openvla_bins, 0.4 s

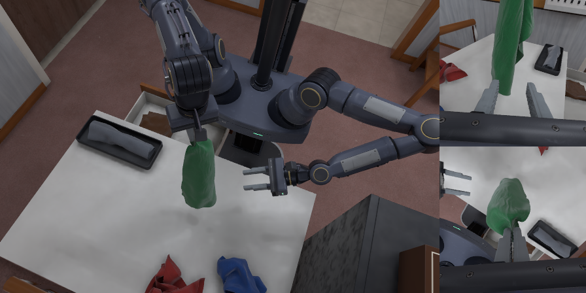R -66 -28 786, -5 47 88, -94 27 -19, 3. L 87 107 998, -96 13 23, -1 -88 47, 41. Base. Camera 1940, 5 -47 -88

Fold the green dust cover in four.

127 129 127 125 167 200 0 128 128 128 128 128 128 96 128 128 128
